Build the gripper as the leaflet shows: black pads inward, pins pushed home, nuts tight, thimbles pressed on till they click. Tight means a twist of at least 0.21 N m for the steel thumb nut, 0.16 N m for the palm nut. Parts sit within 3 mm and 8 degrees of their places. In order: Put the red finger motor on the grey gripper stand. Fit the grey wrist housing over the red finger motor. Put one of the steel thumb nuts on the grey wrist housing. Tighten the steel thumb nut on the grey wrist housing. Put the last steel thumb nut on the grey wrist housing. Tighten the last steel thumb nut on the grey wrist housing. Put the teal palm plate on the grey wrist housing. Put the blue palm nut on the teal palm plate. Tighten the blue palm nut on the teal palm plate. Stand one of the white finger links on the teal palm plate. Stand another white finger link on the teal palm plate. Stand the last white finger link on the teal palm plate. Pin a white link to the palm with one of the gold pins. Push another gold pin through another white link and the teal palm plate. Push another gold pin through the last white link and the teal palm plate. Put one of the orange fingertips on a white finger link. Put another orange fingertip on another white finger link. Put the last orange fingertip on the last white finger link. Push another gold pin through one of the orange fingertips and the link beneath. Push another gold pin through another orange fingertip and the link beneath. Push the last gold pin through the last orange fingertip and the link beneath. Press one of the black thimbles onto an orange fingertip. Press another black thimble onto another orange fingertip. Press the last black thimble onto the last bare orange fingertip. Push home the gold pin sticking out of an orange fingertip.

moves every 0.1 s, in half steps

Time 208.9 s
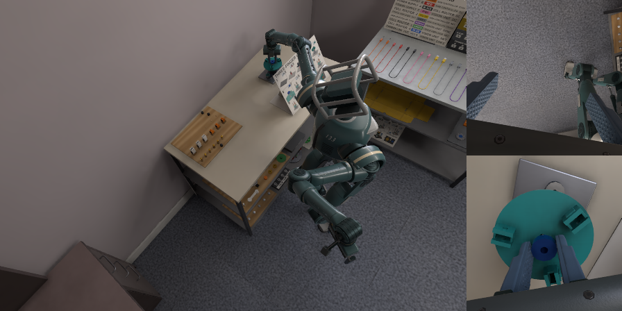C559 R512867642500600501596500472029e548788580 L554800315500600499465501594110e522779376

R501506502499610498500
R500506500499610498500e494502501
R500506500499610498500
R503506501500610500500
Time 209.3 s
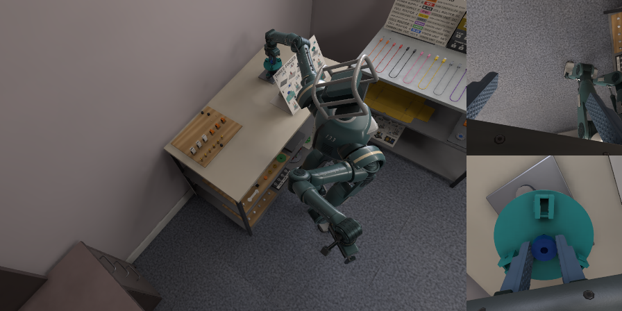C559 R512867642500600501547501412029e547787580 L554800315500600499465501594110e522779376

R503508501500596500514
R503506501500520500504
R500506500499438498500
R500500500500396500500
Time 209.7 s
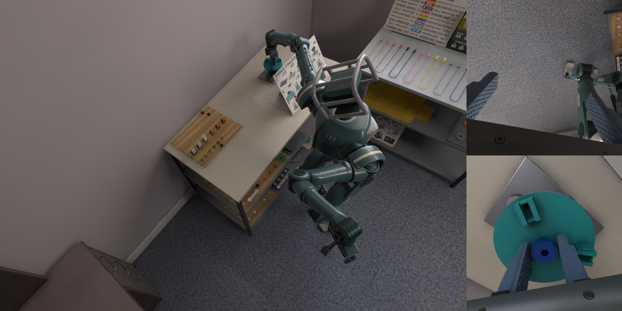C559 R512867642501600501532501405033e546787580 L554800316500600499465501594110e522779376

R500498500500388500500
R501498502500386500500
R498500501500388500500
R500500500500388500500e513508500
